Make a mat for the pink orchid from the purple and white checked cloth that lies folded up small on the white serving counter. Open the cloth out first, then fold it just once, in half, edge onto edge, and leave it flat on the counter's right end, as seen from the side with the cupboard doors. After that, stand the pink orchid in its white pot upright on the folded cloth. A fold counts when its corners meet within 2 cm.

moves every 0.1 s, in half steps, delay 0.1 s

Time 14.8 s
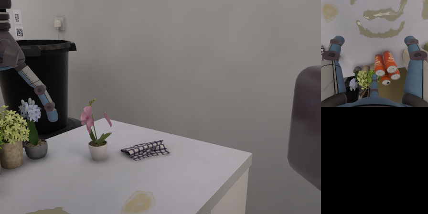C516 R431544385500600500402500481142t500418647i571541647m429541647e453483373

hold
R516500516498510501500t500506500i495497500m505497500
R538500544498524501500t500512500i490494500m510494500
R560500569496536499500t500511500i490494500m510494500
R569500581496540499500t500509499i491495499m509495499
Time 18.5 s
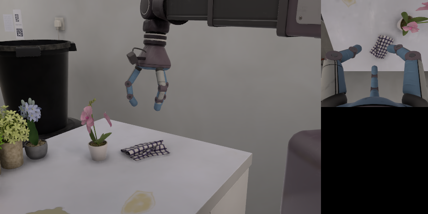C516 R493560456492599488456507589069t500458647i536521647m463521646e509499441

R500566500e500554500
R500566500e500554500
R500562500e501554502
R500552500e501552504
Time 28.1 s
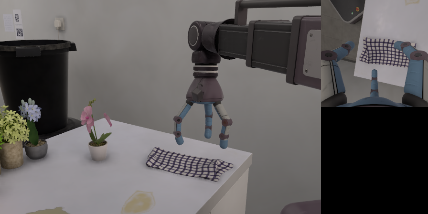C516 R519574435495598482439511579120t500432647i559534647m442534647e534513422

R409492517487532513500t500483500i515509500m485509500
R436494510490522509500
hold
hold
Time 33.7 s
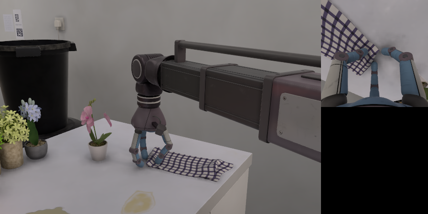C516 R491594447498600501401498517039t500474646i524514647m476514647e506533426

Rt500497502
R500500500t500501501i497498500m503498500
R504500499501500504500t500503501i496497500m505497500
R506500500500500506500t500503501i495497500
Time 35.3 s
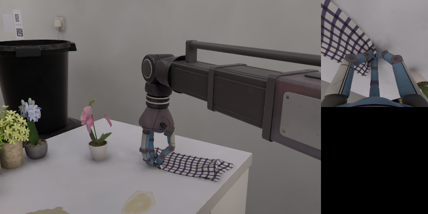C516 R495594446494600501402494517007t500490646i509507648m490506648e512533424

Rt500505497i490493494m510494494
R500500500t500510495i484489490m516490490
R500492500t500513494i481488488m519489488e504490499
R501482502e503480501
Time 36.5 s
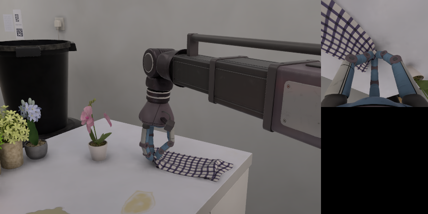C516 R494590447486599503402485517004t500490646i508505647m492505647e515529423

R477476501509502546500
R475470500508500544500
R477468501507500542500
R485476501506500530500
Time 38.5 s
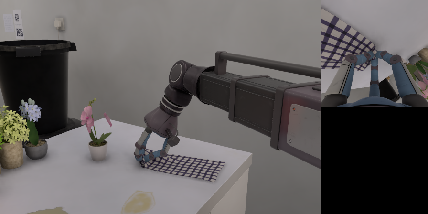C516 R488592447454588509413453515004t500491646i508505647m492505647e527538419

R475500500
R465500501
R465500503
R475500502
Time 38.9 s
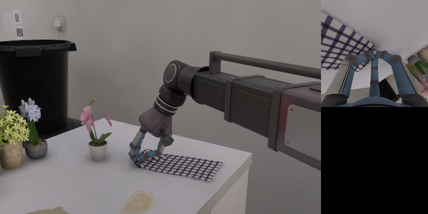C516 R483592447454588509413453515004t500491646i508505647m492505647e523538420

hold
hold
hold
hold
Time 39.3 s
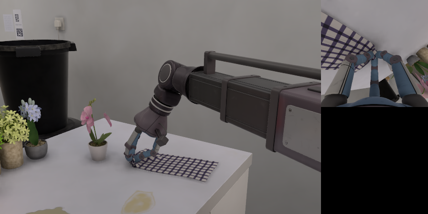C516 R481592447454588509413453515004t500491646i508505647m492505647e521538420

Rt500505496i490493492m510494492
Rt500492500i505502498m496502498
Rt500483501i515508499m486508500
Rt500482501i517510500m484510500
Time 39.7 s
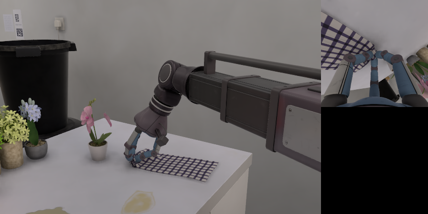C516 R481592447454588509413453515014t500483646i512507645m488507645e521538420

Rt500488501i513508501m487508501
Rt500492501
Rt500492502i502501501m498501501
Rt500492502
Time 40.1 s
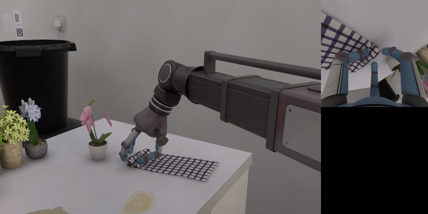C516 R481592447454588509413453515038t500476645i525514647m475514646e521538420

Rt500491503
Rt500490503
hold
Rt500489504
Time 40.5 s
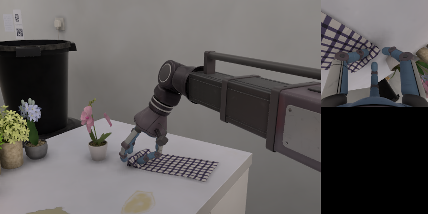C516 R481592447454588509413453515038t500476645i525514647m476514647e521538420

Rt500488504
R502500499t500487504
R502492499t500486504e500492500
R502478499e501476502
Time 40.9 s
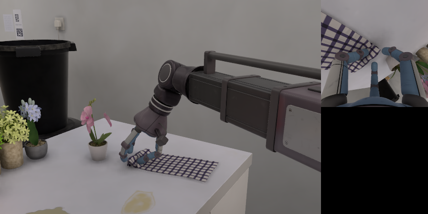C516 R481591447454588509413453515039t500475645i525514647m476514647e521537420

R502458499t500486504e503460501
R501442502t500490502e504450501
R500430500t500503499e508446499
R500432500t500509498e506446500
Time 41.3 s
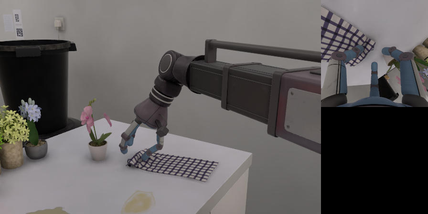C516 R481583447453588509414452515047t500462649i525514647m476514647e522529420

R500436500t500509498e503446501
R500436500t500506499e501446502
R500438500e501446502
R500444500e496446501
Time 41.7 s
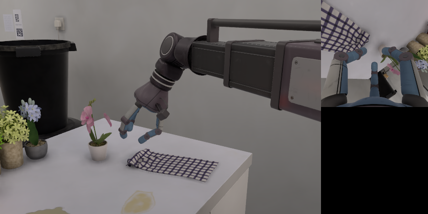C516 R481573447452587509414451515041t500472647i525514647m476514647e522519420

R500458500e493454504
R498478501499500496500
R500494500
hold
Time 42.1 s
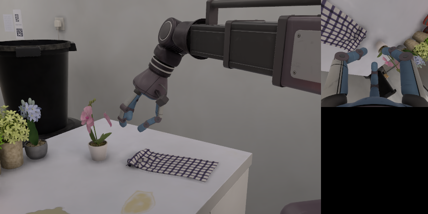C516 R481568447454588508413453515041t500472647i525514647m476514647e521513420

hold
hold
R511506494492510494500
R519512487486522490500t500494500i505503500m495503500
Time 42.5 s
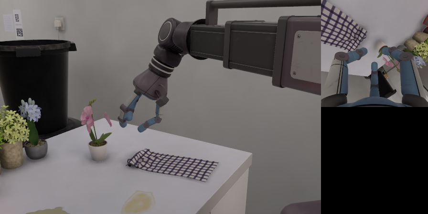C516 R481568447454589508413454517041t500472647i525514647m476514647e521513420

R526514483480530485500t500488500i509505500m490506500
R528514482478532484500t500484500i514508500m486508500
R528514482478532484500t500483499i515509499m485509499
R529512484478532484500t500483499i516509499m484509499
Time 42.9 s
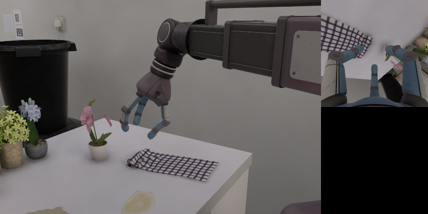C516 R487571444464593504415465539071t500456647i537522647m463521647e521513419

R528510482478532484500t500482500i516509500m484509500
R529510484478530484500t500482500i516509500m483510500
R529508484478530484500t500483500i516509500m484510500
R529506484478530484500t500482500i516509500m484509500
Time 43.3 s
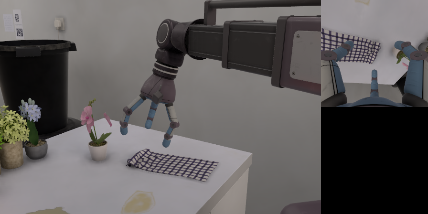C516 R492573441473596497421480558117t500433647i557533647m443533647e520513420

R528504482478532484500t500484500i514508500m486508500
R528502482478532484500t500491500i509505499
R529502484478532484500
R529500484478530484500
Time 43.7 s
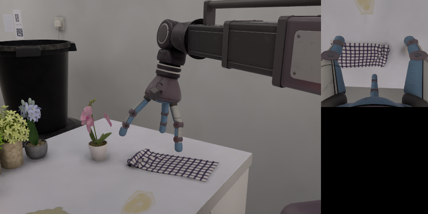C516 R498573437482598487436498577142t500418647i571541647m429541647e520513422

R529498484478530484500
R527496485480528485500
R518496490486520490500
hold
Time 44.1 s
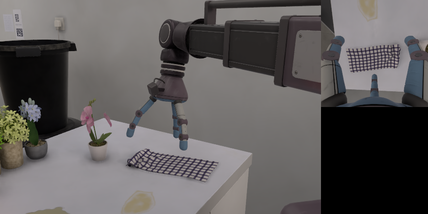C516 R502573434487597479449512585142t500418647i571541646m429541647e522513425

R501500497
hold
hold
hold
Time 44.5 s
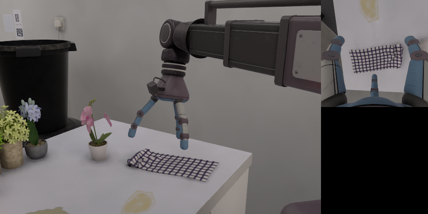C516 R502573434487597479449512585142t500418647i571541646m429541647e521513425

R523502501503488497500t500503500i497498500m503498500
R549504501508474493500t500508500i492496501m508496500
R567506499512464492500t500512500i489494500m510494499
R571506498512460492500t500510500i490494500m508495499
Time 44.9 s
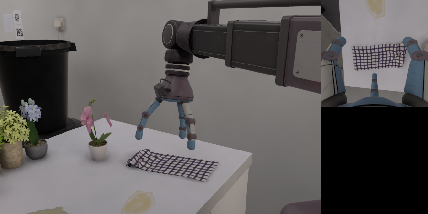C516 R509574434493598481439511579131t500426647i563537647m436537647e525513423

R570504500512460492500t500508499i491495499m508495499
R570504500511460490500t500505500i491494500m510494500
R570504500511462490500t500505500i490494500m510494500
R569502498511462490500t500506500i490494500m510494500
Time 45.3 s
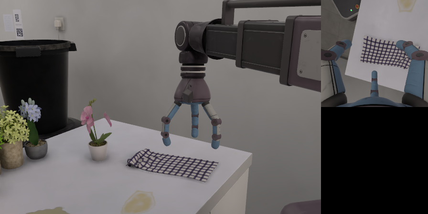C516 R524574434503599489420509560105t500436647i550529647m449529647e531513419

R571502498512462492500t500508500i490494500m510494500
R566500497510464492500t500508500i490495500m510494500
R546500500506476494500t500508500i496498500m504498500
R521498501503488497500t500508500i496498500m504498500
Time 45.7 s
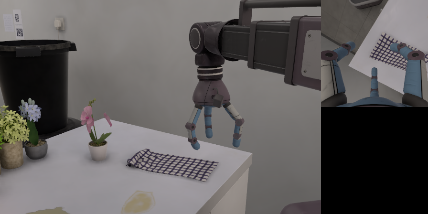C516 R534575434508600495411510544085t500445647i541524647m458524647e538513414

Rt500509500m503499500
Rt500498500m502499500
Rt500502500i493496499m508495499
Rt500503500i499500500m501499500
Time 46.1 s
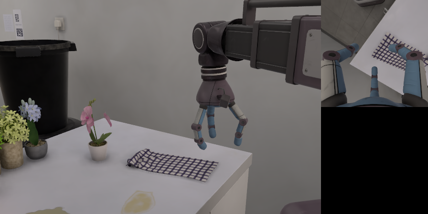C516 R534574434509600496410510543077t500449647i538522647m462522647e538513414

Ri501500500
Rt500501500i501500500m499500500
Rt500502500i502501500m498501500
Rm499501500
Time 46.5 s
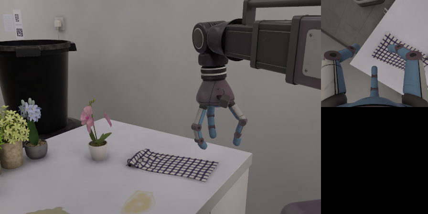C516 R534574434509600496410510543074t500453647i538522646m462522646e538513414

hold
hold
R500506500
R500518500e499518498
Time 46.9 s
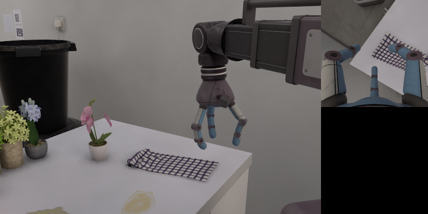C516 R534575434509600496410510543074t500455647i539522647m461522647e538513414

R500536500e499534498
R500552500e501548497
R500564500e501554497
R500566500e501554497
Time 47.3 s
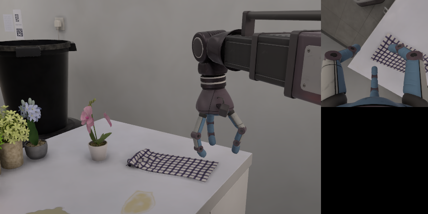C516 R534582434509600496410510543074t500455647i539522647m461522647e538521414

R500560500e500554500
R500546500e498546501
hold
hold
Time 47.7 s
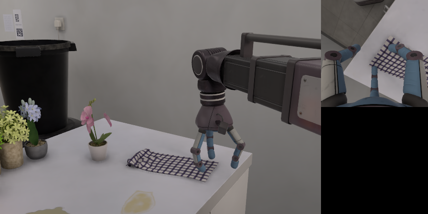C516 R534591434509600496410510543074t500455647i539522647m461522647e538529414

hold
hold
hold
R500502500
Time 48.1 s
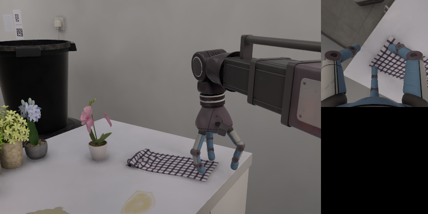C516 R534590434509600496410510543074t500455647i539522647m461522647e538529414

R500510500e500510500
R500518500e500518500
R500520500e500520500
hold
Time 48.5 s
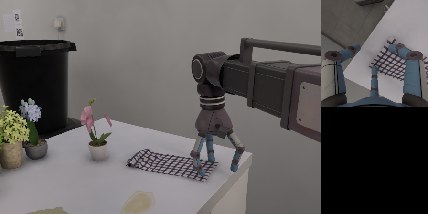C516 R534593434509600496410510543074t500455647i539522647m461522647e538532414

hold
hold
hold
hold
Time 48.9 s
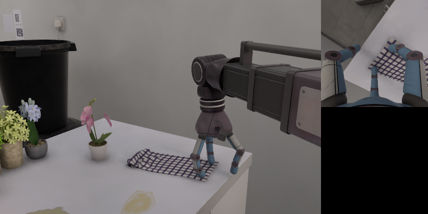C516 R534593434509600496410510543074t500455647i539522646m461522646e538532414

R500502500
hold
hold
hold
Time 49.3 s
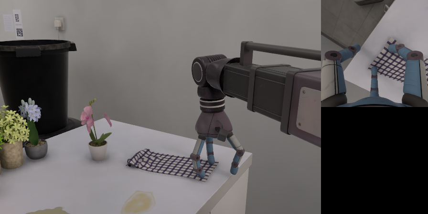C516 R534593434508600496410509543074t500455647i538522646m461522646e538532414

R503502491i501500501m500501501
R505502477499502498500
R507502464499506498500i501500502
R509502457497512497500i504499502m503499501
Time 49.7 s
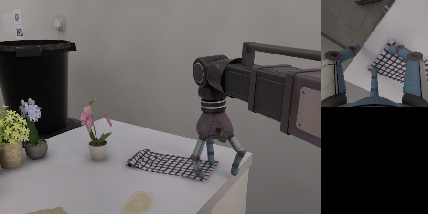C516 R535594432508600497411508545076t500455647i534524645m456526646e539532410

R510500453497514497500m507497501
R510500455495516497500i510498503m509495501
R508500466i512498503m511493501
Ri513498503m511492501
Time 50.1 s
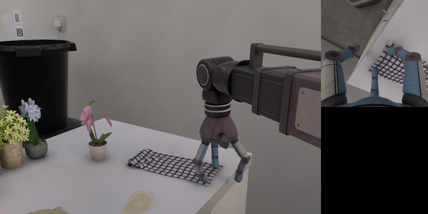C516 R536594425507600497415507553076t500455647i533523646m456527646e541532404

Ri514498503m512492501
R502502493494500496500i515498503m512492501
Ri516498503
Ri517498502m512492500
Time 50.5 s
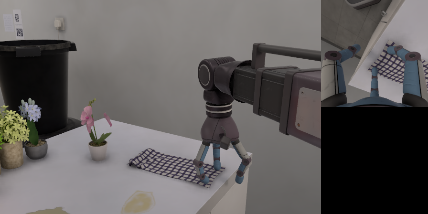C516 R536594425507600498415507553074t500455647i534523646m458525647e541532404

R503500491i518498503
R503490491i519499503m513492500e494490502
R503474491i520499503m512492500e494474502
R503456495i518500502e493458504
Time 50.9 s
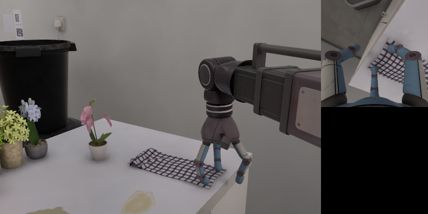C516 R536592424507600496416508553073t500455647i547521648m468518647e541531403

R500438500i503501500m497502500e491448505
R500430500i490502499m492505500e493444504
R500432500i487501498m492506500e497444503
R500434500m494504500e498446501
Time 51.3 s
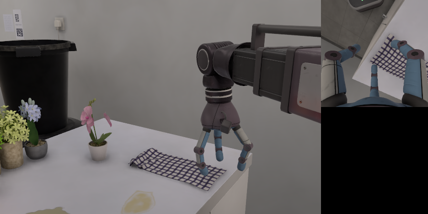C516 R536582424509599495416511552075t500455647i544522648m464520647e540521404

R500442500i495500499m497502500e502446499
R500456500e501456497
hold
hold
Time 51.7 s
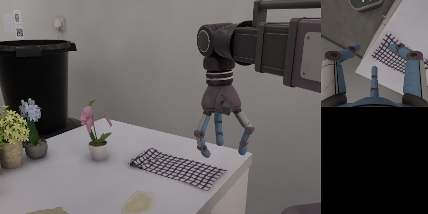C516 R536574424509599495415510552074t500455647i539523647m461522647e540513404

hold
R472502503495514504500t500498500i502501500m498501500
R442500509490528508500t500493500i507504500m493504500
R420500512487538511500t500487500i511507500m488507500
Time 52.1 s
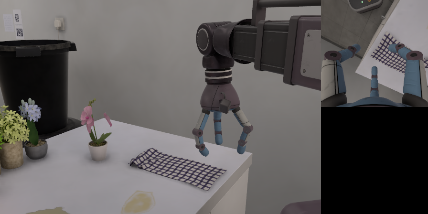C516 R532574424506599492419510558079t500452647i541524647m459523647e538513406

R416498513487540511500t500484500i514508500m485509500
R418496512487540511500t500483500i515509500m484509500
R418494512487540513500t500482500i516509500m484509500
R416494513487540513500t500482500i516509500m484509500
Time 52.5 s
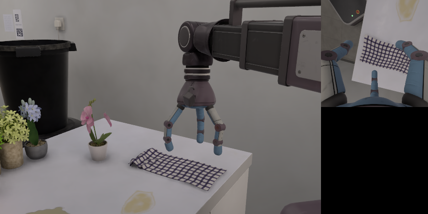C516 R516574426497599483435511576121t500431647i559534647m441534647e529513414

R422494511487538513500i512507499m488507499
R447494507490526508500t500493499
Ri502501500m498501500
R494500500
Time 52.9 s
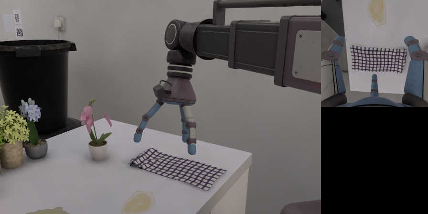C516 R506573428488597478449513585142t500418647i571541646m429541646e524513419

R500500500
hold
hold
R514500491504486501500t500504500i498499500m503498500
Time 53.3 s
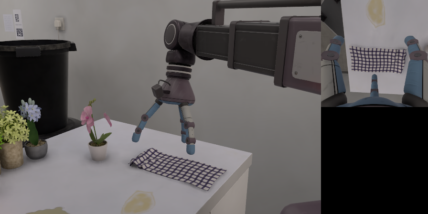C516 R505573427488597478449513585142t500418646i571541647m429541647e524513419

R525502481508474499500t500509500i493496500m508496500
R536504474510464499500t500513500i490494500m510494500
R536504474510462499500t500511500i491495499m509495499
R536504475510462499500t500508500i491495499m509495499
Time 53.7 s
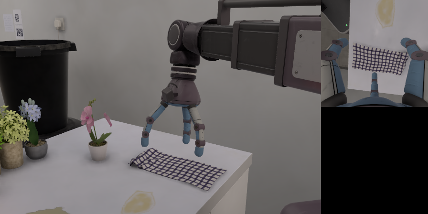C516 R512574423493598482432508573122t500432647i560534647m441534647e527513413

R536504475512462498500t500505500i491494500m510494500
R536502474511462496500t500504500i489494500m511494500
R536502474511462496500t500505500i489494500m511494500
R536502474509462497500t500507500i490494500m510494500
